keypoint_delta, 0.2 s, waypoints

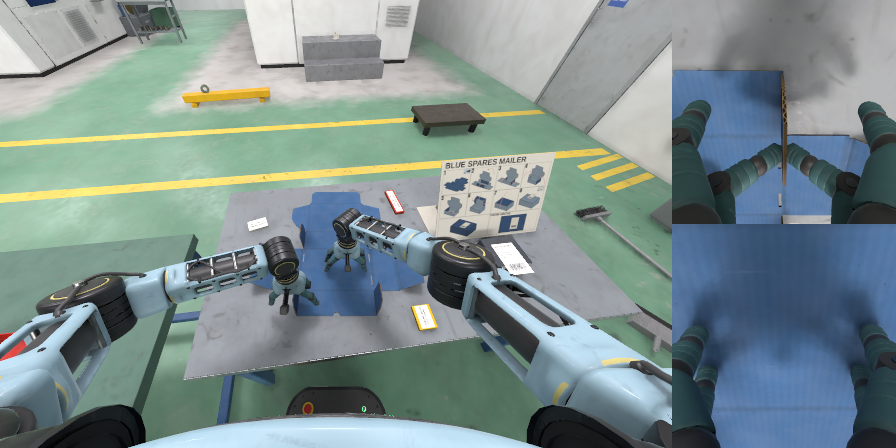R 34 691 397, 0 100 0, -100 0 0, 112, tips 19 -66 130, 19 67 131, -19 66 130, -19 -66 131. L -122 644 263, 0 100 0, -100 0 0, 112, tips 19 66 131, 19 -65 131, -19 -7 125, -19 7 125. Base. Head 0 50. Camera 705, 0 77 64, 100 0 0

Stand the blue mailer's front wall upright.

R500507500500500499500500499t500501501i500498501m500499500r500502502 L500500501504499500495499500t500499500i500499499m500515490r500484490 B500500500
